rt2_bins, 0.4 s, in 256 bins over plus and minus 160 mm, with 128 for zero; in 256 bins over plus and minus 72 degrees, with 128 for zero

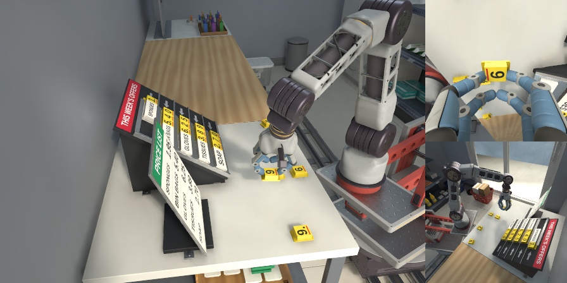R 773 28 90, -9 -32 -94, 88 -46 7, 31, tips 18 -23 146, 18 24 146, -18 7 142, -18 -8 141. Base. Camera 1222 576 629, -38 -75 -55, -88 47 -4

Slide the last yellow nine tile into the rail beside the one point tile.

0 154 61 152 123 118 130 223 128 128 128 128 128 128 128 128 128 128 128 128 128 128 128
